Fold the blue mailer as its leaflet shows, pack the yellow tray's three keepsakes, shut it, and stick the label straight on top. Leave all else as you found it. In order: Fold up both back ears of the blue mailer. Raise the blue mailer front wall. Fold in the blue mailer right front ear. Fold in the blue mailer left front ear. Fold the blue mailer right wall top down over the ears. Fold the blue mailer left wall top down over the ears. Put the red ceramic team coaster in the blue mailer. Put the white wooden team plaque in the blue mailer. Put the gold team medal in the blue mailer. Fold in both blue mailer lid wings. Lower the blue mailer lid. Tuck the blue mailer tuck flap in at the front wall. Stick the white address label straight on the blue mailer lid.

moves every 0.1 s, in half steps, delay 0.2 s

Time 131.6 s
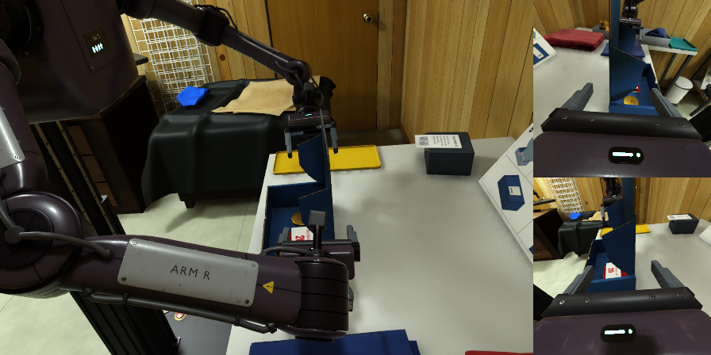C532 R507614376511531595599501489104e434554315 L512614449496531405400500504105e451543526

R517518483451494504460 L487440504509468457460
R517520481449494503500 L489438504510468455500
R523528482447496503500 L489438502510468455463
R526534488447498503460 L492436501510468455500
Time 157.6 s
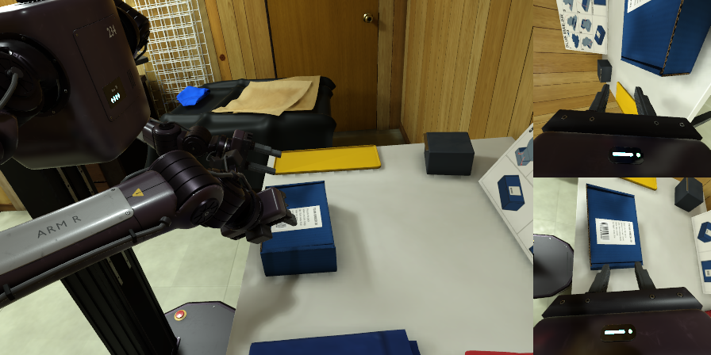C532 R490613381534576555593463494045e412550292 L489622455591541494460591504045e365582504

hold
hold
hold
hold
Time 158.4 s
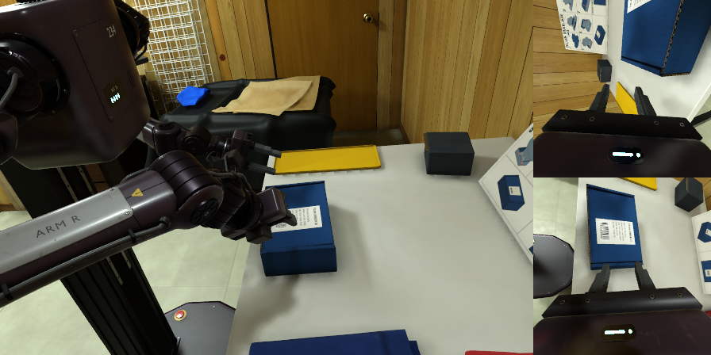C532 R490613381534576555593463494045e412550292 L489622455591541494460591504045e365582504

hold
hold
hold
hold
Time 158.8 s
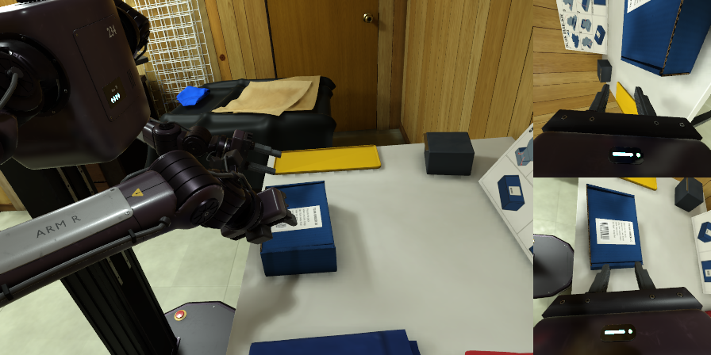C532 R490613381534576555593463494045e412550292 L489623455591541494460591504045e365582504

done
